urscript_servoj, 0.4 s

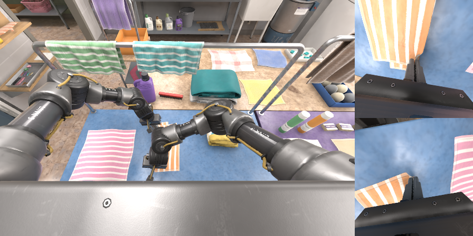R joints 58 -12 -114 88 -54 -32 3, 276 131 883, 0 26 -97, 1 97 26, 2. L joints 74 17 -122 79 -41 -7 -29, 515 134 884, 5 -18 -98, 2 98 -18, 2. Torso joints 944. Base. Head 0 58. Camera 119 0 1625, 53 0 -85, 0 -100 0
servoj([1.0139, -0.2132, -1.9962, 1.5304, -0.9474, -0.5635, 0.0498]) # right
rq_move(251) # right
servoj([1.2914, 0.3001, -2.1298, 1.3861, -0.7124, -0.1188, -0.5029]) # left
rq_move(250) # left
set_torso([0.944])
set_base([0.000, 0.000, 0.0000])
set_head([-0.0014, 1.0134])

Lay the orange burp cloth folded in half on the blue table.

servoj([1.0118, -0.2263, -1.9921, 1.5153, -0.9523, -0.5607, 0.0541]) # right
rq_move(210) # right
servoj([1.2941, 0.3124, -2.1311, 1.3918, -0.7104, -0.1169, -0.5100]) # left
rq_move(208) # left
set_head([-0.0003, 1.0131])
